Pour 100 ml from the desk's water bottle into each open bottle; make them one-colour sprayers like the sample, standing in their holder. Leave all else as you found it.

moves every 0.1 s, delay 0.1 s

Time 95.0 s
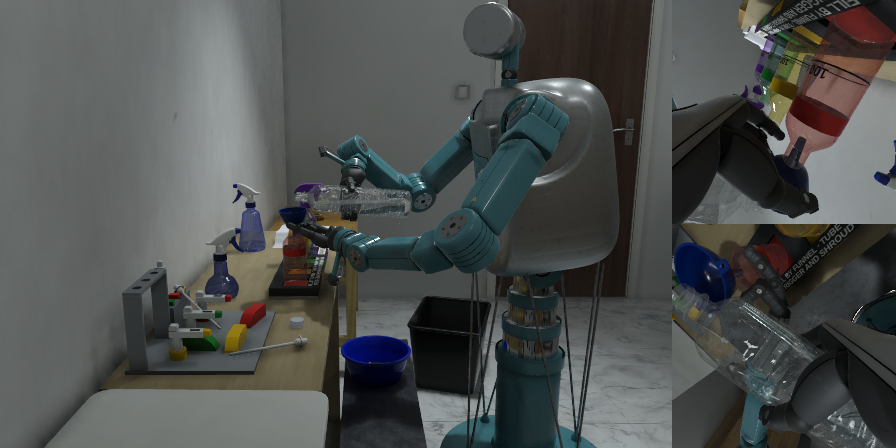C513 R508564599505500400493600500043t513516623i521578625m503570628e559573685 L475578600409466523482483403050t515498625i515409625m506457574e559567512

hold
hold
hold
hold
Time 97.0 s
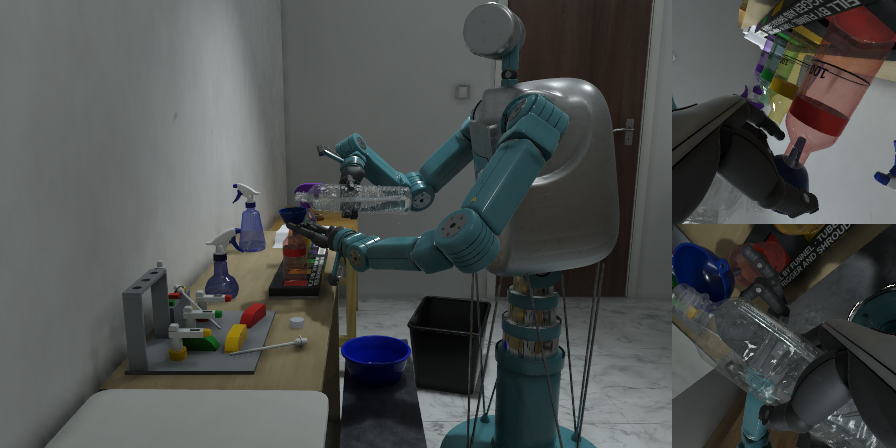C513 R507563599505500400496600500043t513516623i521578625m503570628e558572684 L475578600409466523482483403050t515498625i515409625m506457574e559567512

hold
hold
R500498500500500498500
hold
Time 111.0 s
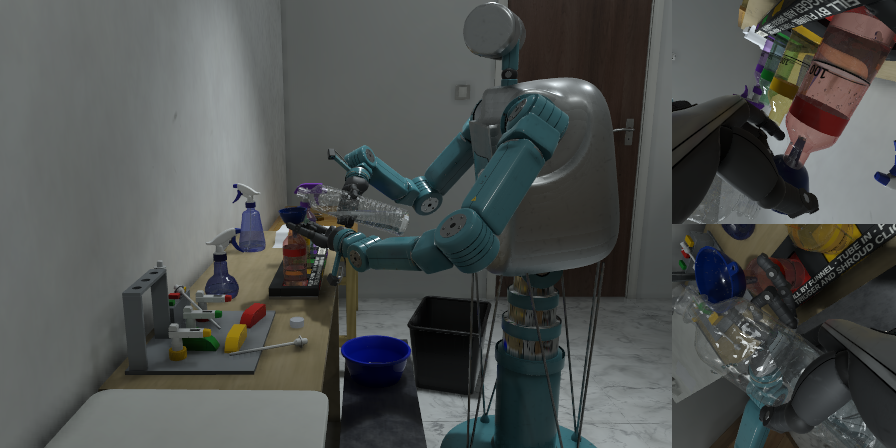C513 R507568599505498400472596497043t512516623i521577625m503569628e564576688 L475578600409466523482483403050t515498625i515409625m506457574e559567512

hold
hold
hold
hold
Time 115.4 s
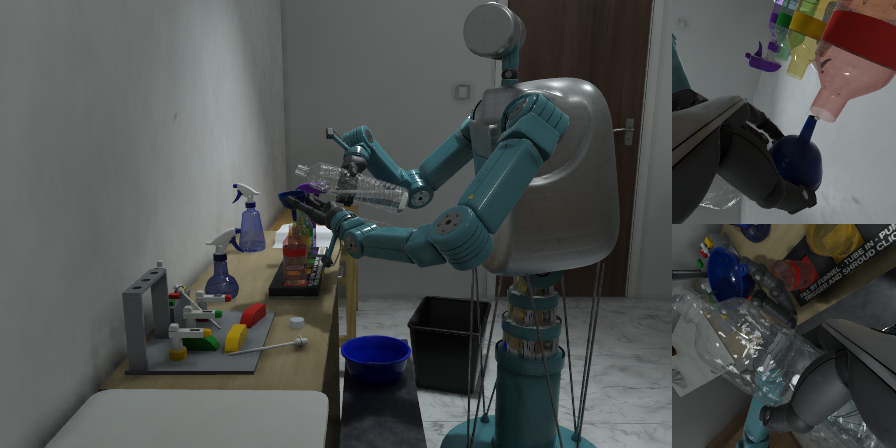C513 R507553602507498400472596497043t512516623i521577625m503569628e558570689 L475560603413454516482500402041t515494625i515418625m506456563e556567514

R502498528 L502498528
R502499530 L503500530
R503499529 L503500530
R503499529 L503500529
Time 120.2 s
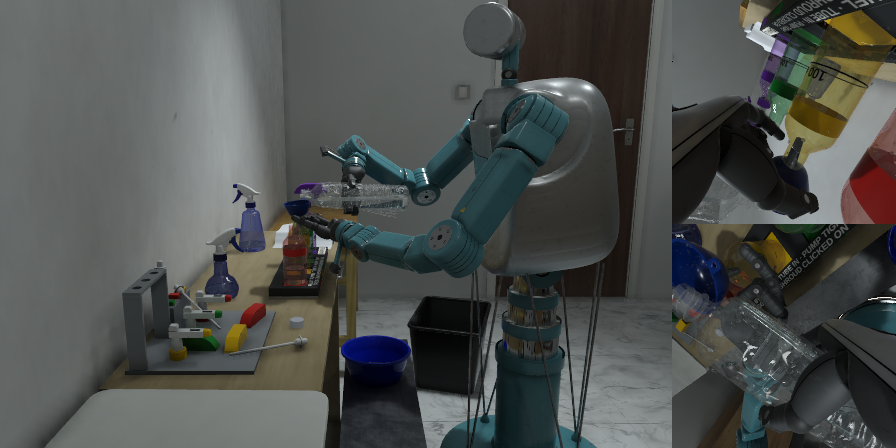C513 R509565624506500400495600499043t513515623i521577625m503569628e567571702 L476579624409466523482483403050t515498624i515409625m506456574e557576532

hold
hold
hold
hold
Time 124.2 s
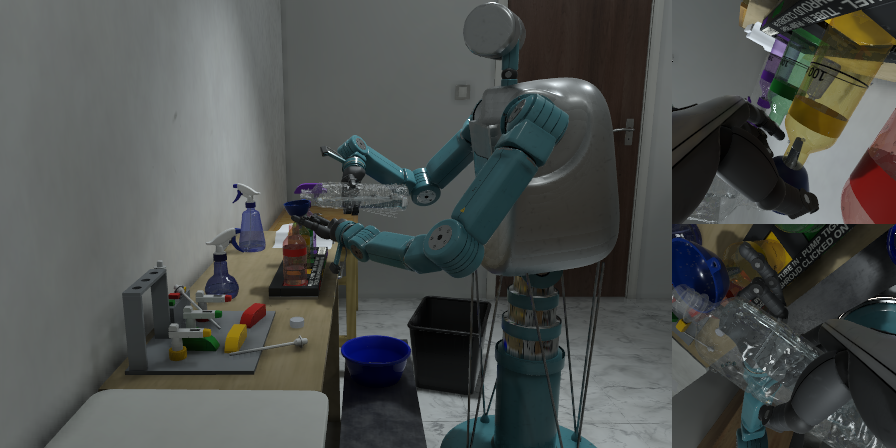C513 R509565624506499400496600499042t513516623i520577625m503569628e567571702 L476579624409466523482483403050t515498624i515409625m506456574e557576532

R500497500501499497500
hold
R500499500500500499500
hold
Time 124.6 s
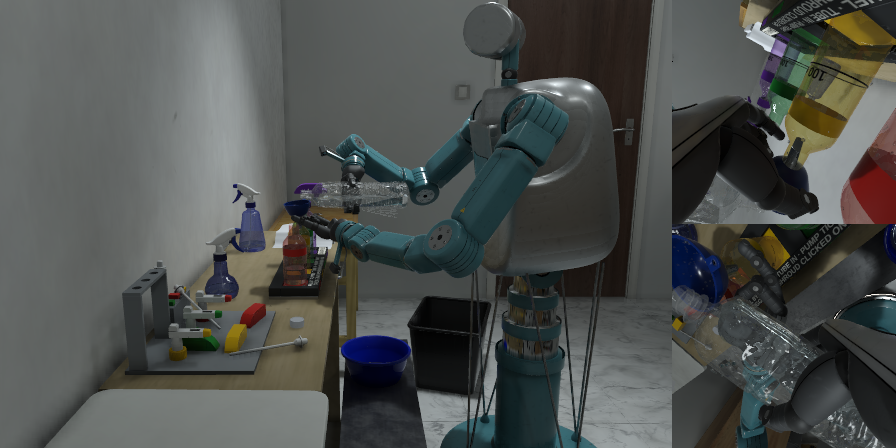C513 R509565624507500400498600499042t513516623i520577625m503569628e566571702 L476579624409466523482483403050t515498624i515409625m506456574e557576532

hold
hold
hold
hold
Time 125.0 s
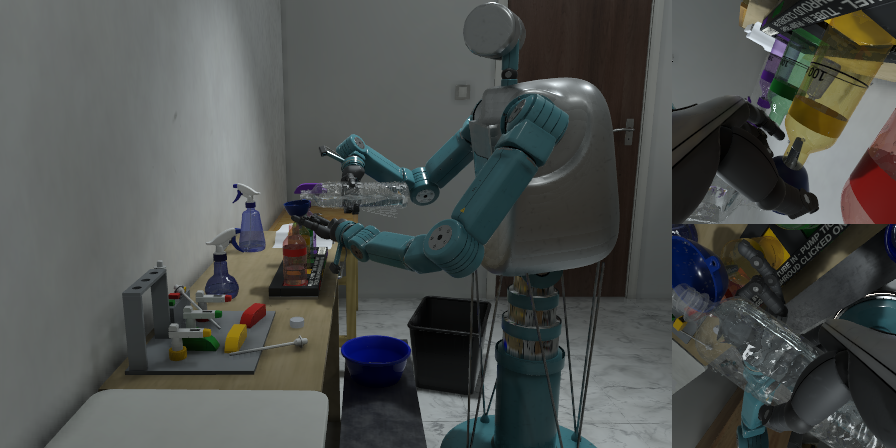C513 R509565624506499400498600499042t514516623i520577625m503568628e566571702 L476579624409466523482483403050t515498624i515409625m506456574e557576532

hold
R500498500501500499500
R500497500501500498500
R500497500
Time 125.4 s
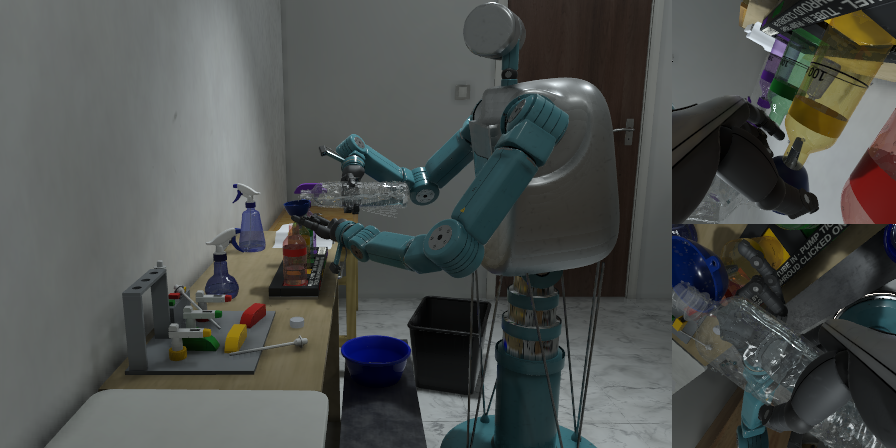C513 R509564624506500400499600500042t514516623i520577625m503568628e565570702 L476579624409466523482483403050t515498624i515409625m506456574e557576532

R501497500500500498500
R501498500500500498500
hold
R500499500501500499500
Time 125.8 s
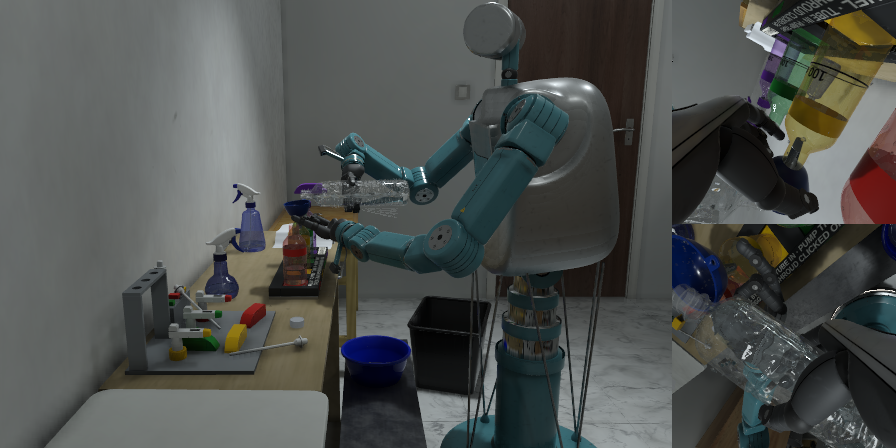C513 R509564624506499400501600499042t514516623i520577625m503568628e565570702 L476579624409466523482483403050t515498624i515409625m506456574e557576532

hold
hold
hold
Rt503524496i500489499m502479493
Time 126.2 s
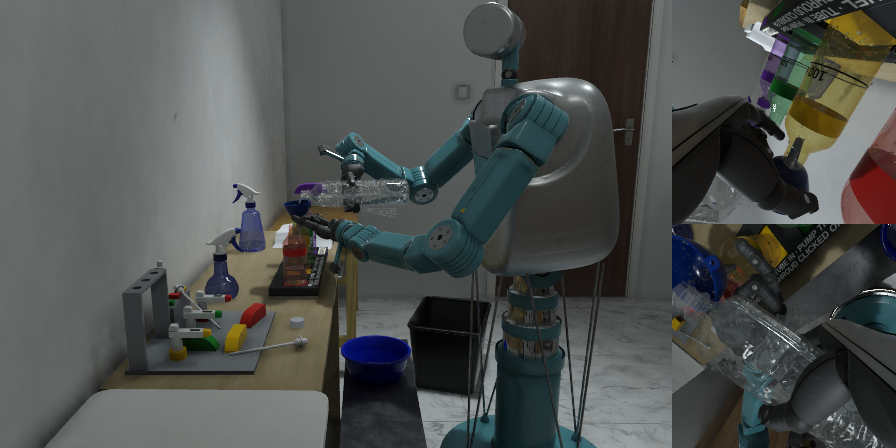C513 R509564624506500400501600500042t514516623i520577625m503568628e565570702 L476579624409466523482483403050t515498624i515409625m506456574e557576532

hold
R500499500
R500498500501500498500
R500497500
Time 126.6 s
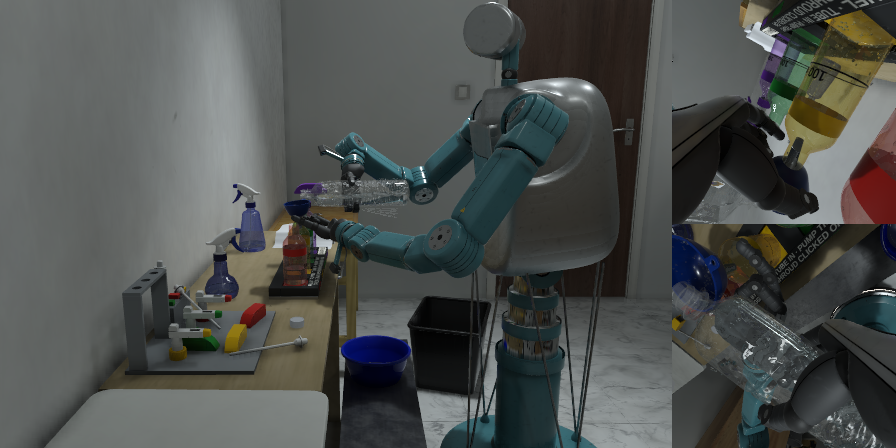C513 R509564624506500400502600500042t514516623i521577625m504568629e564570702 L476579624409466523482483403050t515498624i515409625m506456574e557576532

hold
R500499500500500499500
R500499500
hold
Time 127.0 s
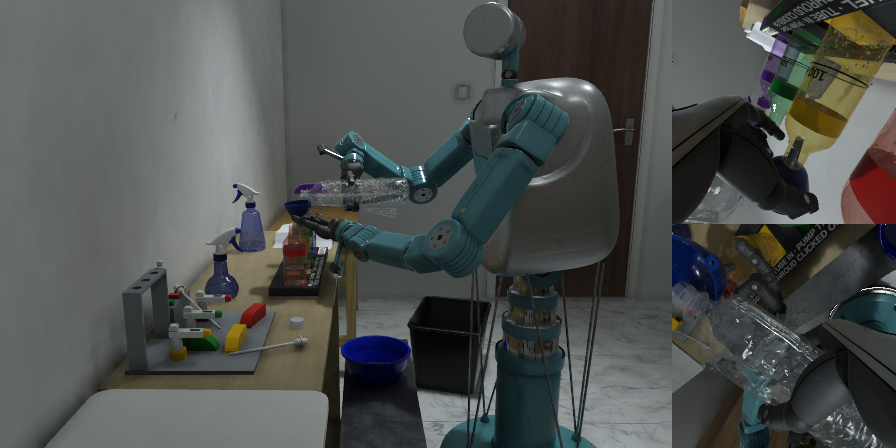C513 R509563624506500400503600500042t515516623i521577625m504568629e564570701 L476579624409466523482483403050t515498624i515409625m506456574e557576532

hold
hold
hold
hold
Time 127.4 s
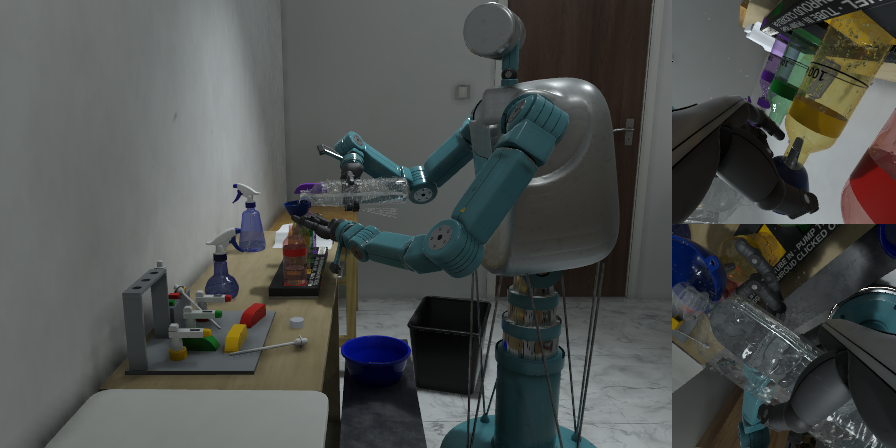C513 R509563624506500400503600500042t515516623i521577625m504568629e564569701 L476579624409466523482483403050t515498624i515409625m506456574e557576532

R500500500
hold
hold
hold
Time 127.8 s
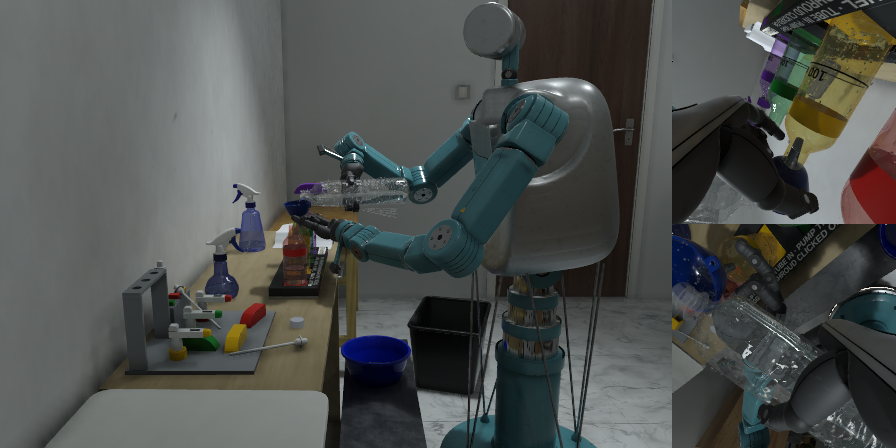C513 R509563624506500400503600500042t515516623i521577625m504568629e564570701 L476579624409466523482483403050t515498624i515409625m506456574e557576532

hold
hold
hold
R500498500
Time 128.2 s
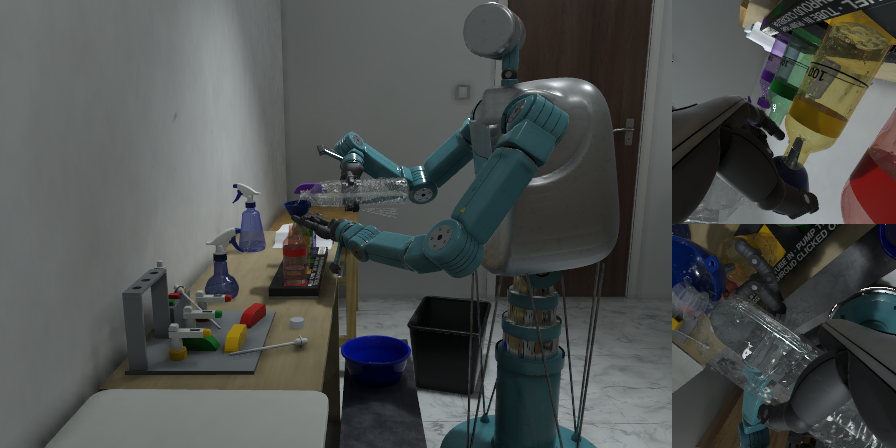C513 R509563624506500400503600500042t515516623i521577625m504568629e564570701 L476579624409466523482483403050t515498624i515409625m506456574e557576532

hold
hold
hold
hold
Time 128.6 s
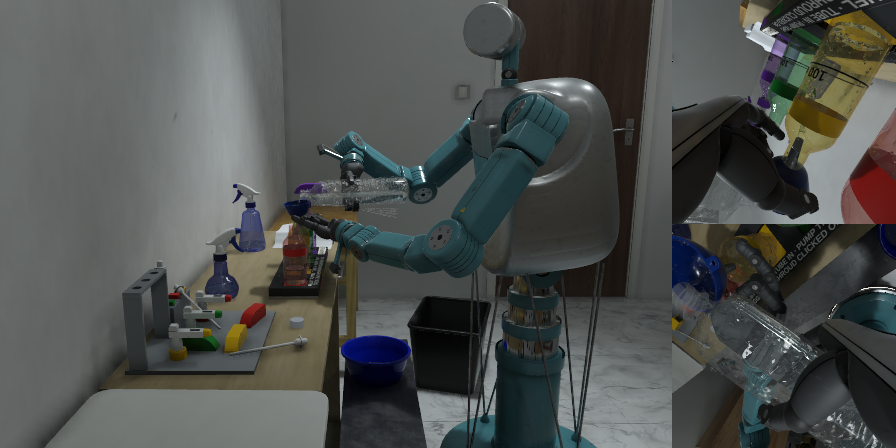C513 R509563624506500400503600500042t515516623i521577625m504568629e564569701 L476579624409466523482483403050t515498624i515409625m506456574e557576532

hold
hold
hold
hold
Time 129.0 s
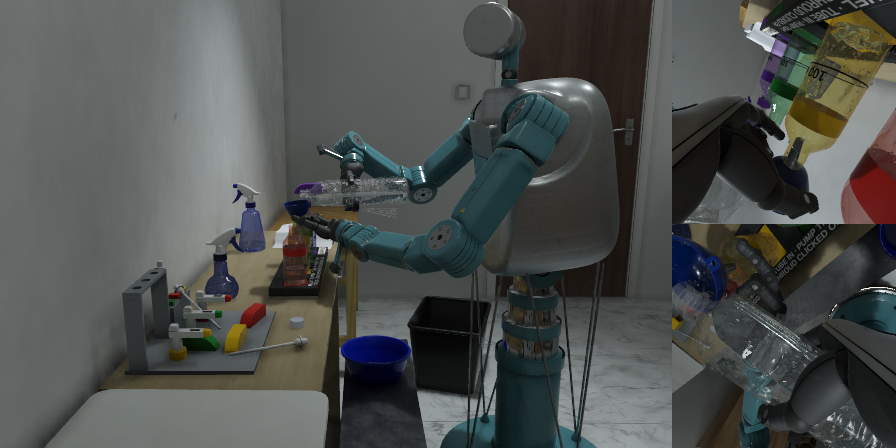C513 R509563624506500400503600500042t515516623i521577625m504568629e564569701 L476579624409466523482483403050t515498624i515409625m506456574e557576532

hold
hold
hold
hold
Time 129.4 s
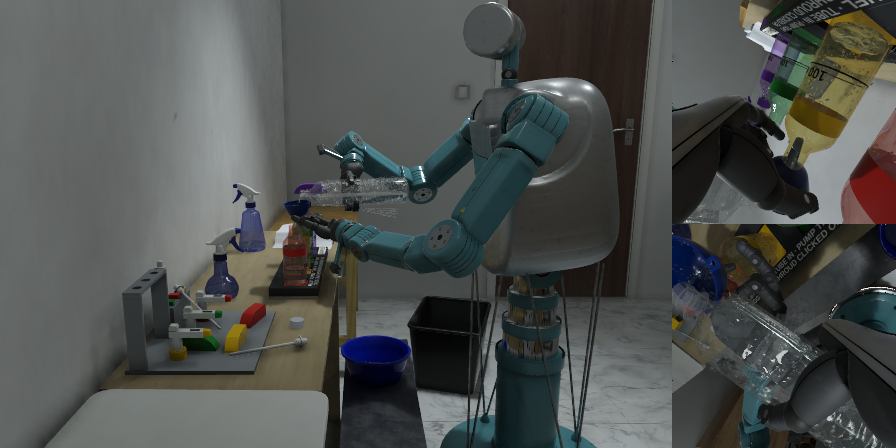C513 R509563624506500400503600500042t515516623i521577625m504568629e564569701 L476579624409466523482483403050t515498624i515409625m506456574e557576532

hold
hold
hold
hold
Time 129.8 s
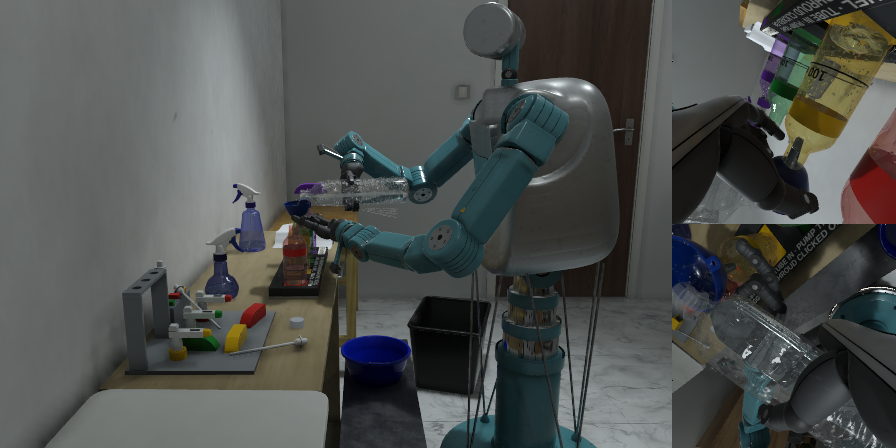C513 R509563624506500400503600500042t515516623i521577625m504568629e564569701 L476579624409466523482483403050t515498624i515409625m506456574e557576532

hold
R501498500501500499500
R500498500501500498500
hold
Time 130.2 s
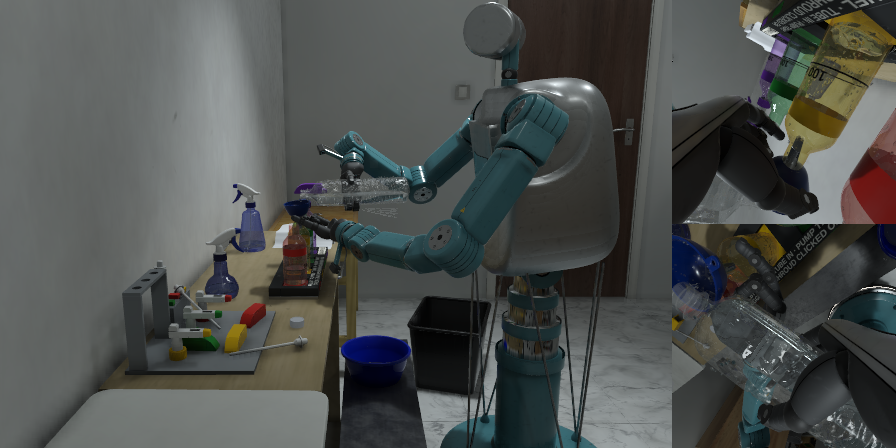C513 R509563624506500400504600500042t515516623i521577625m504568629e564569701 L476579624409466523482483403050t515498624i515409625m506456574e557576532

hold
hold
hold
hold
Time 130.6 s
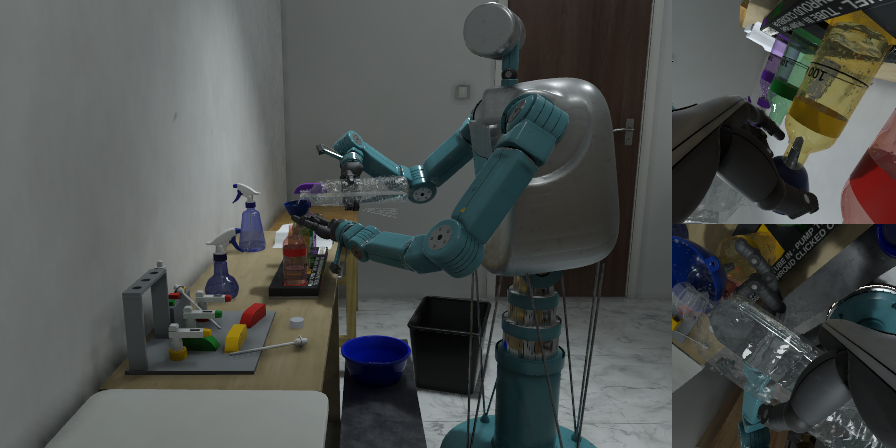C513 R509563624506500400504600500042t515516623i521577625m504568629e563569701 L476579624409466523482483403050t515498624i515409625m506456574e557576532

hold
hold
R501498500500500499500
hold
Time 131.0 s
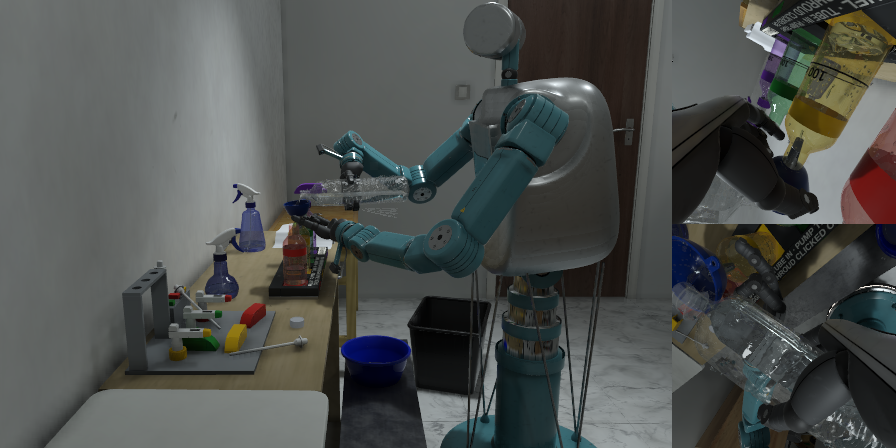C513 R509563624506500400505600500042t515516623i521577625m504568629e563569701 L476579624409466523482483403050t515498624i515409625m506456574e557576532

hold
hold
hold
hold
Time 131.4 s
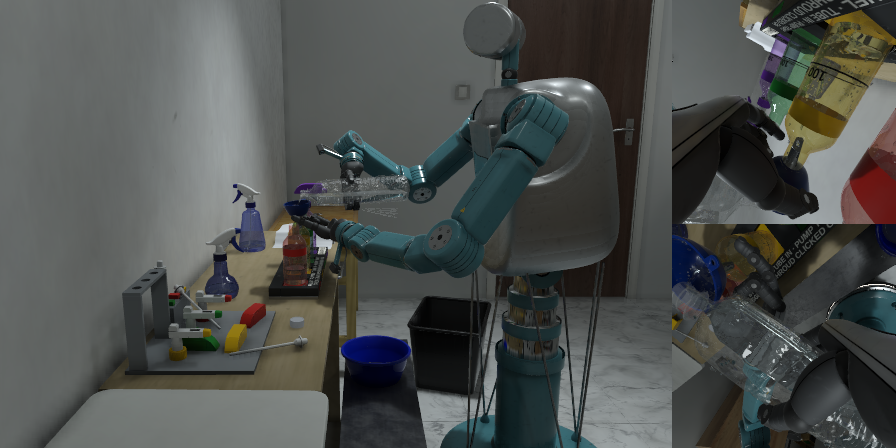C513 R509562624506500400505600500042t515516623i521577625m504568629e563569701 L476579624409466523482483403050t515498624i515409625m506456574e557576532

hold
hold
R500499500
hold
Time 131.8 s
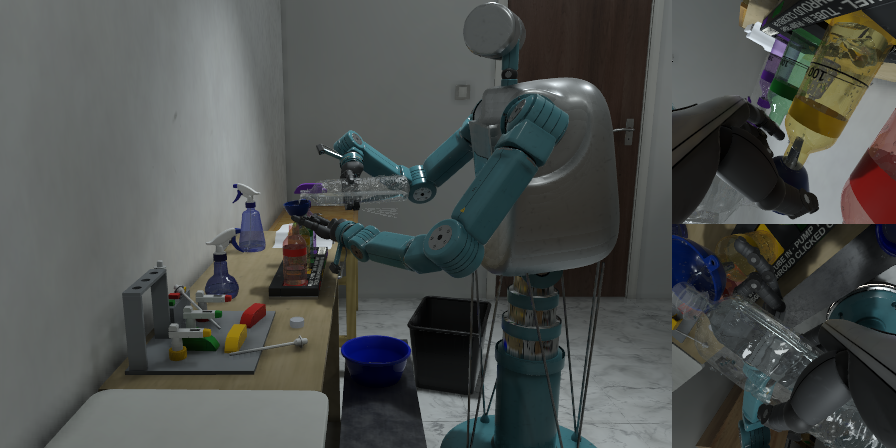C513 R509562624506500400505600500042t515516623i521577625m504568629e563569701 L476579624409466523482483403050t515498624i515409625m506456574e557576532

hold
hold
hold
hold
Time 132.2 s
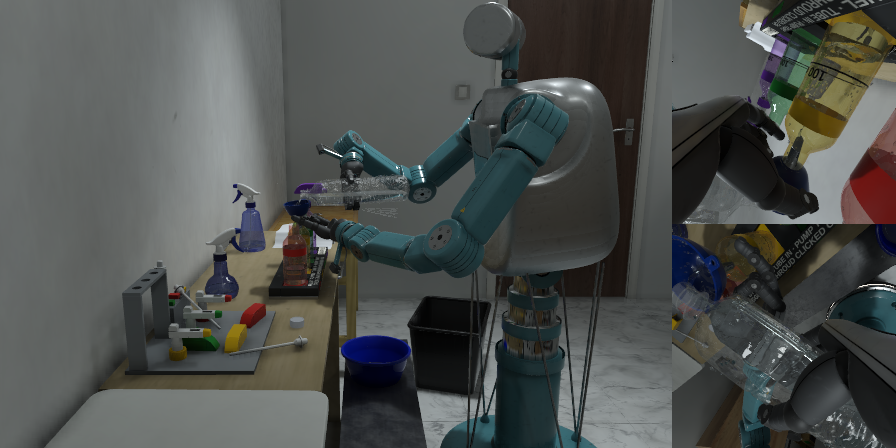C513 R509562624506500400505600500042t515516623i521577625m504568629e563569701 L476579624409466523482483403050t515498624i515409625m506456574e557576532

R500498500501500499500
hold
hold
R500499499500500499500
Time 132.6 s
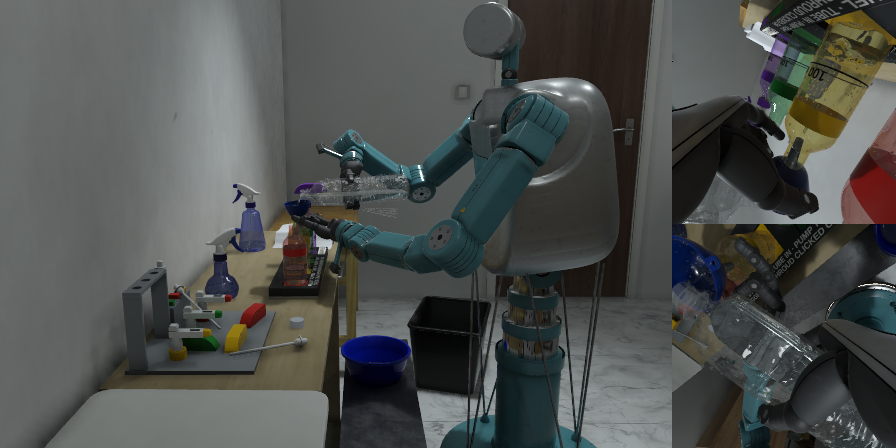C513 R509562624506500400506600501042t515516623i521577625m504568629e563569701 L476579624409466523482483403050t515498624i515409625m506456574e557576532

hold
hold
hold
hold
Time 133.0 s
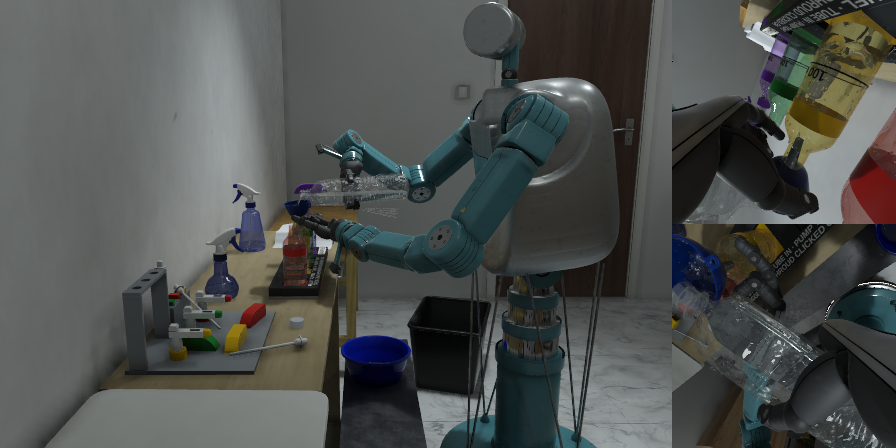C513 R509562624506500400506600500042t515516623i521577625m504568629e563569701 L476579624409466523482483403050t515498624i515409625m506456574e557576532

hold
hold
hold
R500499501501500499500
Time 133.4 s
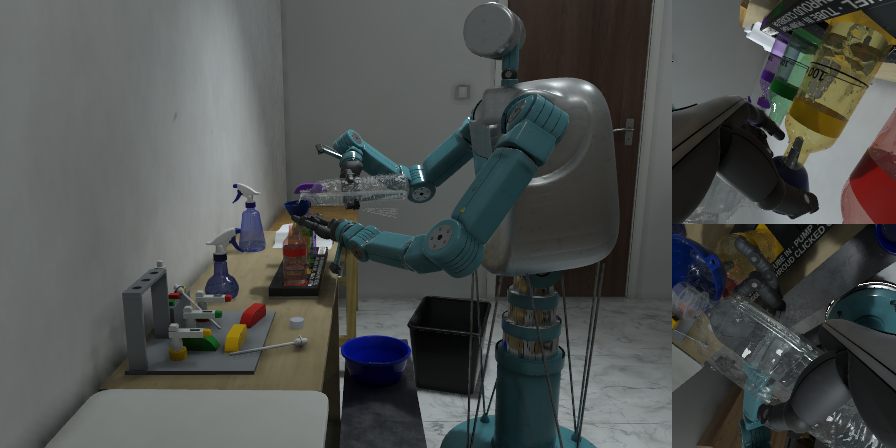C513 R509562624506500400506600500042t515516623i521577625m504568629e563569701 L476579624409466523482483403050t515498624i515409625m506456574e557576532

hold
R500499500
hold
R500499500500500500500
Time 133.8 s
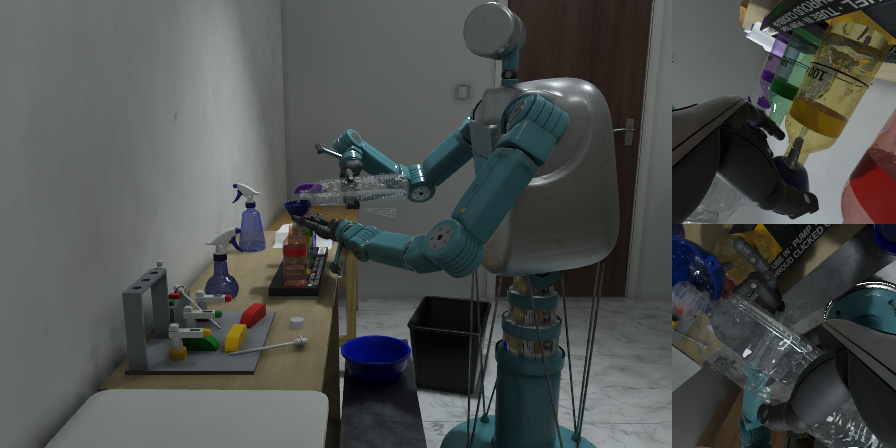C513 R509562624506500400507600501042t515516623i521577625m504568629e563568701 L476579624409466523482483403050t515498624i515409625m506456574e557576532

hold
hold
hold
hold
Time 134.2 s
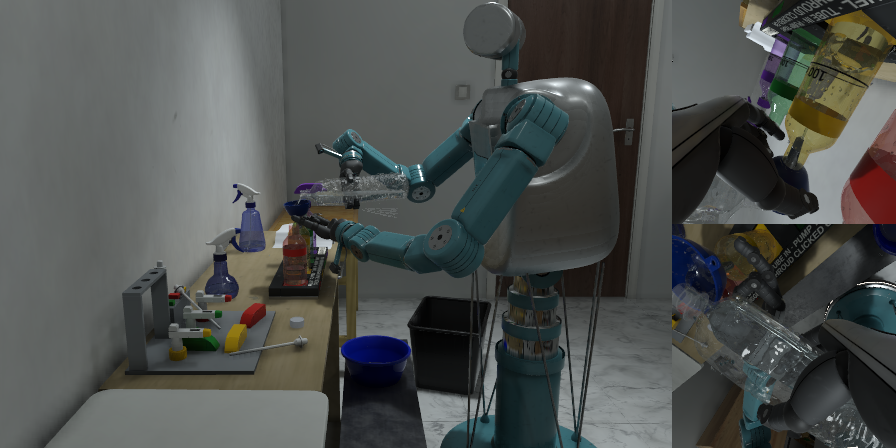C513 R509562624506500400507600501042t515516623i521577625m504568629e563568701 L476579624409466523482483403050t515498624i515409625m506456574e557576532

hold
hold
hold
hold
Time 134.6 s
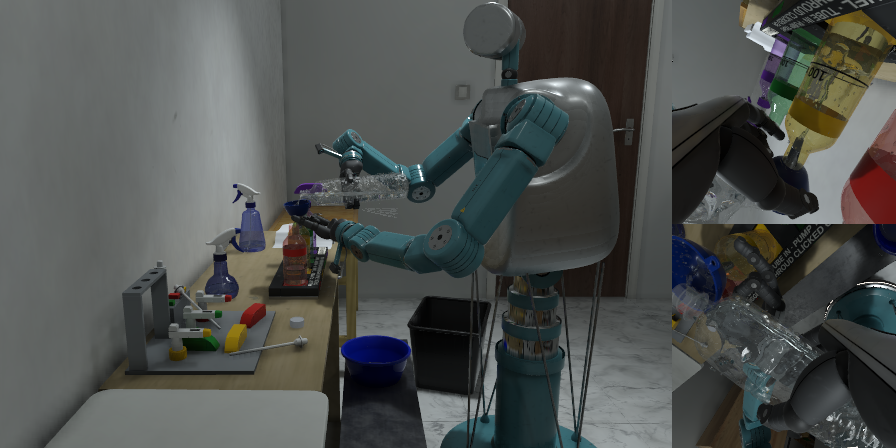C513 R509562624506500400507600501042t515516623i521577625m504568629e563568701 L476579624409466523482483403050t515498624i515409625m506456574e557576532

hold
hold
R501500499
hold
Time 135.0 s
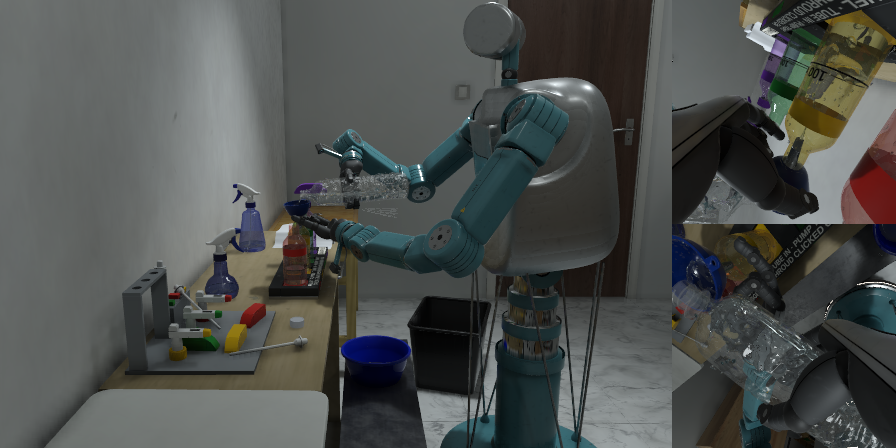C513 R509562624506500400507600501042t515516623i521577625m504568629e563568701 L476579624409466523482483403050t515498624i515409625m506456574e557576532

R500500500
hold
hold
hold
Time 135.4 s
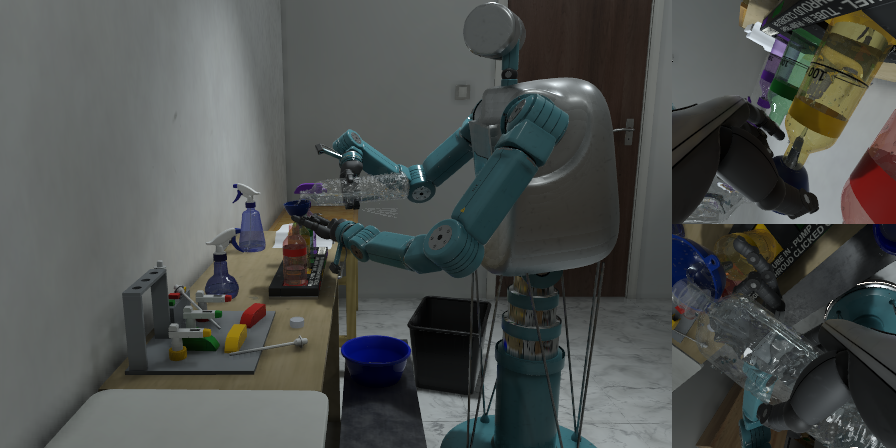C513 R509562624506500400507600501041t515516623i521577625m504568629e563569701 L476579624409466523482483403050t515498624i515409625m506456574e557576532

hold
hold
hold
hold
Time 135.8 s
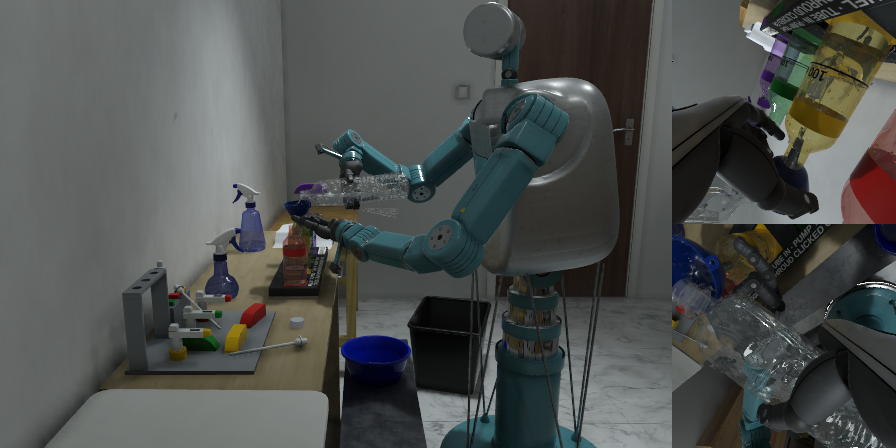C513 R509562624506500400507600501041t515516623i521577625m504568629e563568701 L476579624409466523482483403050t515498624i515409625m506456574e557576532

R501500500500500501500
R501503500500500504500
R501506500500500506500
R501507500500500507500
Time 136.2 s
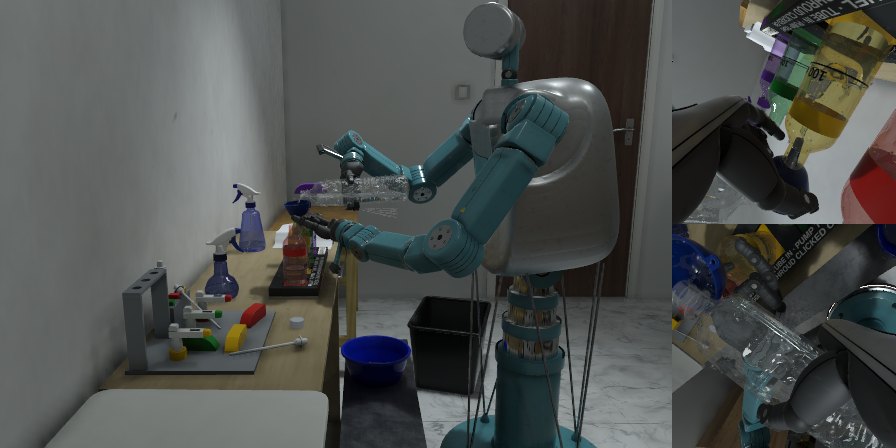C513 R509563624506500400502600500041t515516623i521577625m504568629e564570702 L476579624409466523482483403050t515498624i515409625m506456574e557576532

R500508500500500508500
R500506500499500508500
R500503500499500507500
R500502500500500506500
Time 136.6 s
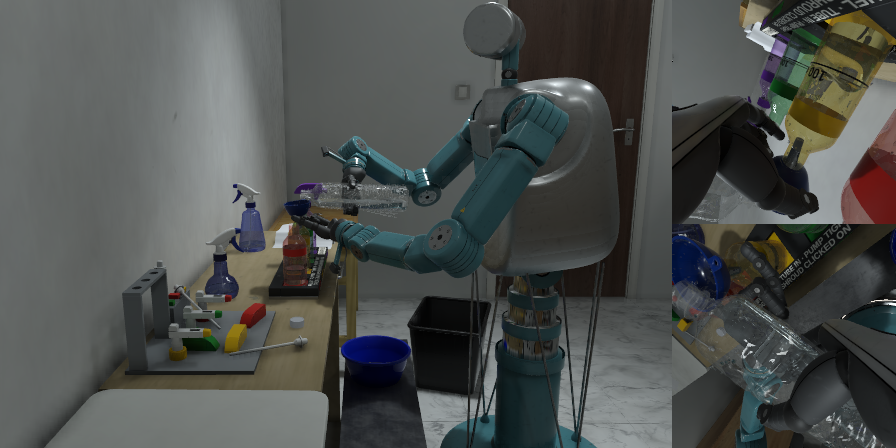C513 R509566624506499400490600498041t515516623i521577625m504568629e568572702 L476579624409466523482483403050t515498624i515409625m506456574e557576532

R500502500500500505500
R499502500500500504500
R499502500500500504500
R500502500500500504500
